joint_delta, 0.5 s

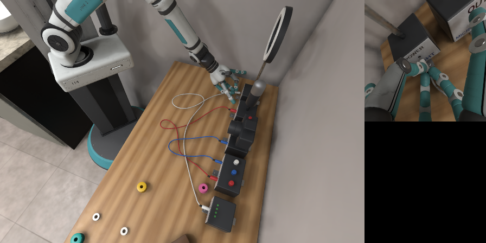R joints -62 47 100 54 -26 147, 479 589 48, 65 45 -61, -50 -35 -79, 8, tips 0 -9 144, 98 -32 140, 9 9 147, -8 11 147, -103 -33 138. Torso joints 661. Camera 868 65 719, -46 27 -85, 51 86 -1

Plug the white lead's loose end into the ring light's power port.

R500501498496496505492t500500500i500500500m496496497r503496497l498500499
